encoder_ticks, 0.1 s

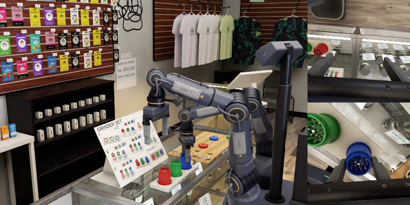R joints -78 55 -63 89 30 72 147, 407 51 73, 0 0 -100, 71 -71 0, 55. L joints -23 0 -46 60 -20 111 -32, 308 472 323, 0 0 -100, 0 100 0, 110. Torso joints 536. Base. Camera -368 1510 748, 54 -81 -23, -83 -55 0
1158,2669,1333,3064,2392,2863,3725,55,1784,2048,1522,2726,1822,3312,1687,110,536,0,0,2048

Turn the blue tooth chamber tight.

1157,2671,1332,3065,2394,2862,3730,68,1785,2049,1522,2724,1823,3313,1685,110,536,0,0,2048
